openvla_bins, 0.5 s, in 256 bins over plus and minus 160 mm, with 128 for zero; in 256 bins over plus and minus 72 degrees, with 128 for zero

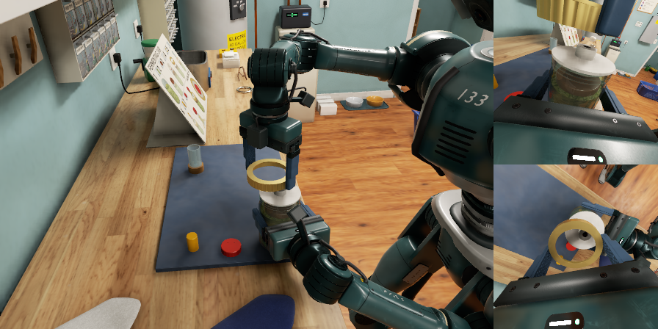R 45 16 717, 3 84 54, 74 34 -58, 90. L 66 95 765, -30 -42 86, 95 -18 25, 85. Base. Camera 578, -2 -85 -53

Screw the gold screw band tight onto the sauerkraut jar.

133 131 127 128 127 127 183 128 128 128 128 128 128 174 128 128 128
